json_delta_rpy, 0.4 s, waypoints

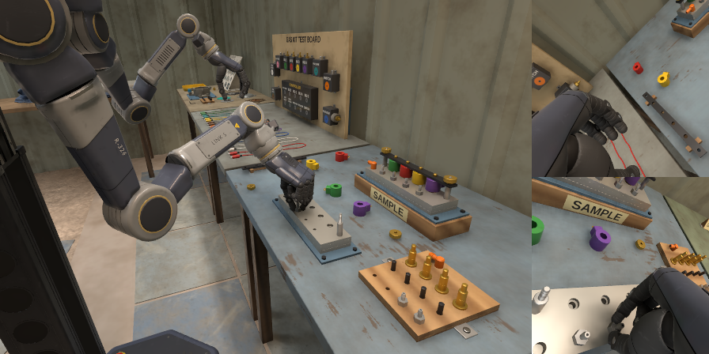R 478 -71 45, 1 0 -100, 77 -64 0, 0, tips 12 35 124, 17 57 125, 6 44 68, -10 40 61, -21 40 55. L 439 347 250, 0 0 -100, -98 18 0, 39, tips 15 -20 124, 21 -75 125, 4 -74 125, -12 -75 122, -27 -77 109. Base. Camera 204 -688 425, 28 87 -41, 94 -33 -5

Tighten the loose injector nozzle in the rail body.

{"right": {"position": {"x": -2.5, "y": -2.0, "z": -1.2}, "rotation": {"roll": -0.2, "pitch": 0.5, "yaw": -23.2}, "thumb": {"thumb_x": 8.1, "thumb_y": 23.4, "thumb_z": -8.8}, "index": {"index_x": 3.4, "index_y": -21.5, "index_z": -9.6}, "middle": {"middle_x": 0.0, "middle_y": 0.0, "middle_z": -4.1}, "ring": {"ring_x": 0.0, "ring_y": 0.6, "ring_z": -2.7}, "little": {"little_x": -0.3, "little_y": 1.2, "little_z": -2.8}}, "left": {"position": {"x": -0.6, "y": -0.6, "z": 0.6}, "rotation": {"roll": -0.3, "pitch": 0.1, "yaw": 0.6}, "thumb": {"thumb_x": 0.5, "thumb_y": -0.3, "thumb_z": -0.1}, "index": {"index_x": 0.0, "index_y": -0.1, "index_z": 0.0}, "middle": {"middle_x": 0.0, "middle_y": -0.2, "middle_z": 0.1}, "little": {"little_x": 0.1, "little_y": -0.4, "little_z": 0.0}}, "base": {"forward": 0.0, "left": 0.1, "turn_left": 0.0}}
